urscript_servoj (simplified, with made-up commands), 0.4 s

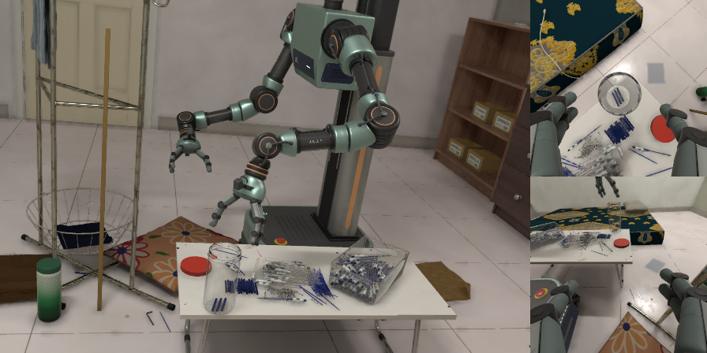R joints 15 -1 59 64 -82 -14, 480 -16 169, 0 90 -44, 100 0 0, 114, tips 0 -66 146, 12 65 147, -12 65 147. L joints -13 56 96 35 -64 143, 444 570 224, 32 28 -91, 66 -75 0, 116, tips 0 67 146, 12 -66 147, -12 -66 147. Torso joints 449. Camera 763 1795 862, -28 -89 -35, -96 25 13
right: servoj([0.2640, -0.0223, 1.0333, 1.1118, -1.4373, -0.2453])
right: rq_move(25)
right: set_thumb([0.000, -0.066, 0.146])
right: set_index([0.012, 0.065, 0.147])
right: set_middle([-0.012, 0.065, 0.147])
left: servoj([-0.2260, 0.9817, 1.6673, 0.6175, -1.1093, 2.4876])
left: rq_move(21)
left: set_thumb([0.000, 0.067, 0.146])
left: set_index([0.012, -0.066, 0.147])
left: set_middle([-0.012, -0.066, 0.147])
set_torso([0.449])

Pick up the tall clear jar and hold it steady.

right: servoj([0.2594, -0.0225, 1.0484, 1.1105, -1.4424, -0.2359])
right: rq_move(24)
right: set_thumb([0.000, -0.067, 0.145])
left: servoj([-0.2271, 0.9870, 1.6735, 0.6210, -1.1128, 2.4916])
set_torso([0.443])
